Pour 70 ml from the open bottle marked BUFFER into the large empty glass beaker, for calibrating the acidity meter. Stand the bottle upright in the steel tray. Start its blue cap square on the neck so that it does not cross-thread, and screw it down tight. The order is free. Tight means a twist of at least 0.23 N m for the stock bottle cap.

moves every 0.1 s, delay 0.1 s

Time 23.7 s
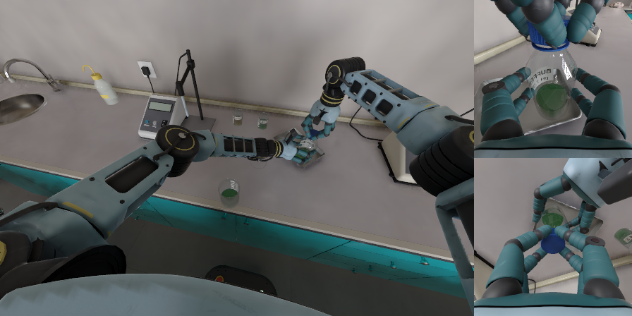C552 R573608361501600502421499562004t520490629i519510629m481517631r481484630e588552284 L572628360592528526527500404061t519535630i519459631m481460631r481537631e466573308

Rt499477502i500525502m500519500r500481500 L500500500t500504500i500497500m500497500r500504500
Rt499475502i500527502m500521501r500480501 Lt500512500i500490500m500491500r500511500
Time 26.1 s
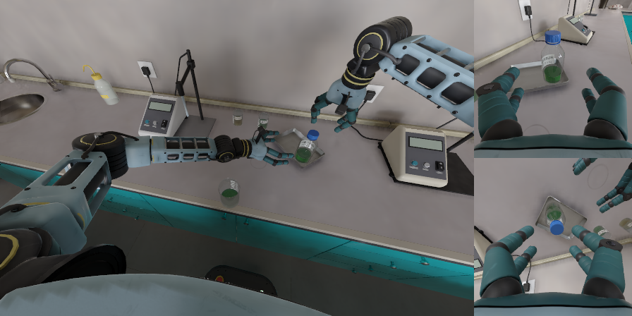C552 R572584351501599516413493548055t519464631i519535631m481535631r481465631e604541273 L543617351592528528529500404098t519557631i519443631m481443631r481557631e425576308

R499500499 L499500498
L499499497
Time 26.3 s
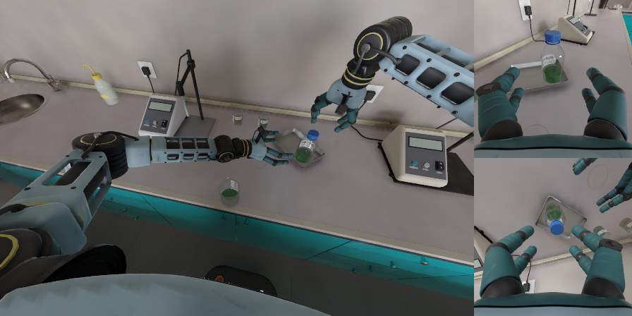C552 R572584351501599516413493548055t519464631i519535631m481535631r481465631e604541273 L543617351592528528529500404098t519557631i519443631m481443631r481557631e425576308

L499499497
hold
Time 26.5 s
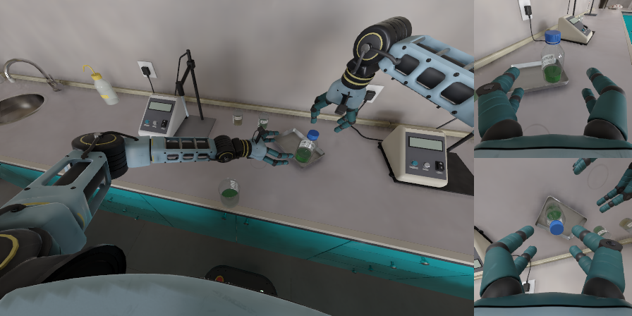C552 R572584351501599516413493548055t519464631i519535631m481535631r481465631e604541273 L542617351592528528529500404098t519557631i519443631m481443631r481557631e425576307

hold
hold
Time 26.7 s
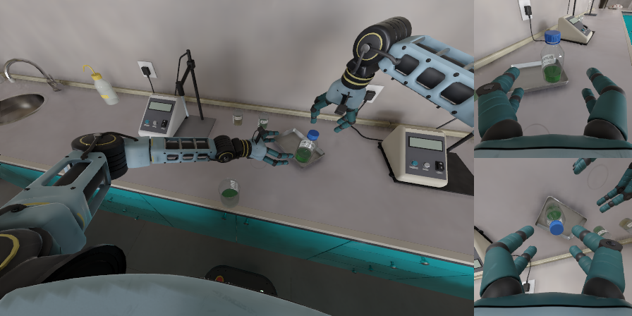C552 R572584351501599516413493548055t519464631i519535631m481535631r481465631e604541273 L542617351592528528529500404098t519557631i519443631m481443631r481557631e425576307

hold
hold
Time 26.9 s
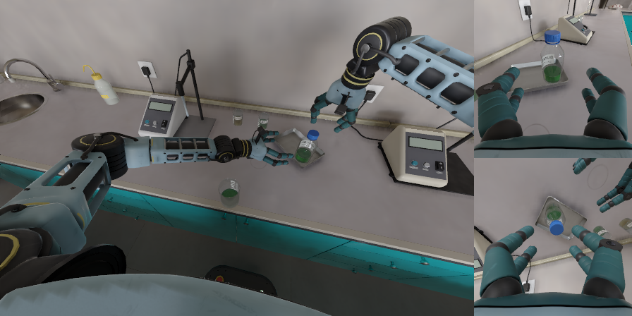C552 R572585351501599516413493548055t519464631i519535631m481535631r481465631e604541273 L542617351592528528529500404098t519557631i519443631m481443631r481557631e425576307

hold
hold
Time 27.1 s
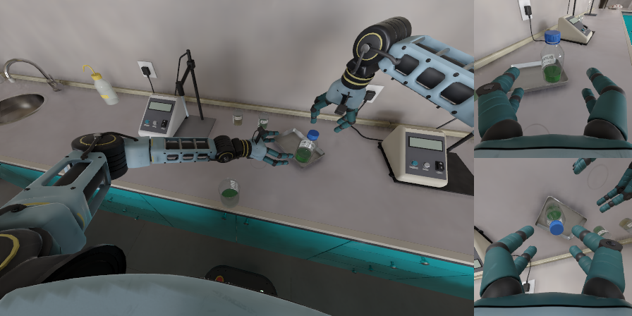C552 R572585351501599516413493548055t519464631i519535631m481535631r481465631e604541273 L542617351592528528529500404098t519557631i519443631m481443631r481557631e425576307

hold
hold
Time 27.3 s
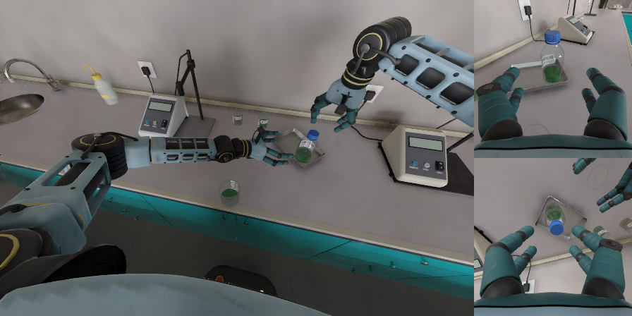C552 R572584351501599516413493548055t519464631i519535631m481535631r481465631e604541273 L542617351592528528529500404098t519557631i519443631m481443631r481557631e425576307

hold
hold
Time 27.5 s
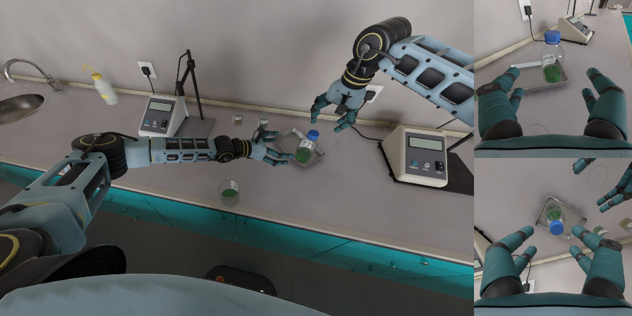C552 R572584351501599516413493548055t519464631i519535631m481535631r481465631e604541273 L542617351592528528529500404098t519557631i519443631m481443631r481557631e425576307

hold
hold
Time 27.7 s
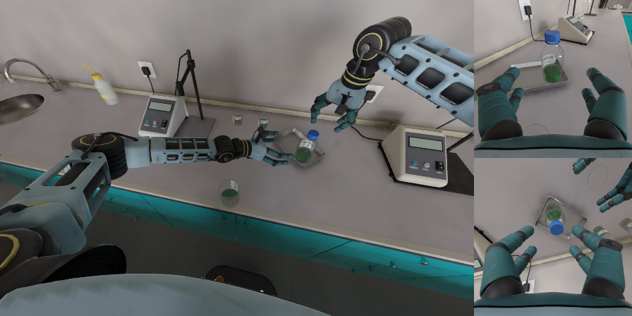C552 R572584351501599516413493548055t519464631i519535631m481535631r481465631e604541273 L542617351592528528529500404098t519557631i519443631m481443631r481557631e425576307

hold
hold
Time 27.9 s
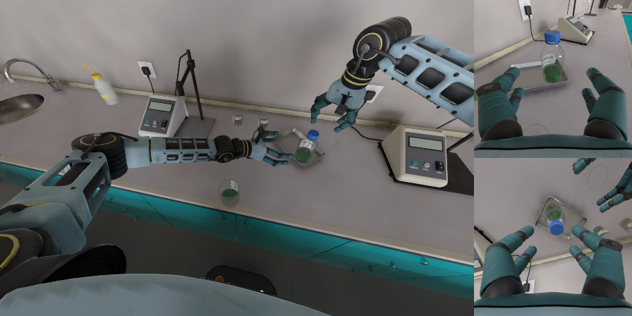C552 R572584351501599516413493548055t519464631i519535631m481535631r481465631e604541273 L542617351592528528529500404098t519557631i519443631m481443631r481557631e425576307

done
